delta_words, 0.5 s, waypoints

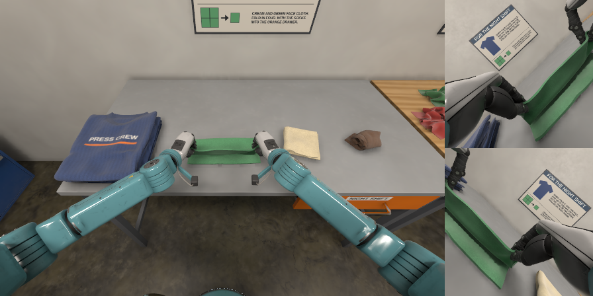R 122 512 453, -11 84 53, -17 -54 83, 0, tips 15 40 125, 22 51 126, 4 49 125. L -107 512 449, 11 84 52, -18 54 -82, 0, tips 17 -38 125, 21 -48 125, 4 -47 125. Base. Head 0 49. Camera 1398, 0 75 66, 100 0 0

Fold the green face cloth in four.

R down 31 near 11 tipaway 5 tipleft 1t506540477i496472485m502486492 L down 31 near 11 tipaway 5 tipright 1t504460478i496527484m502513492 B500500500
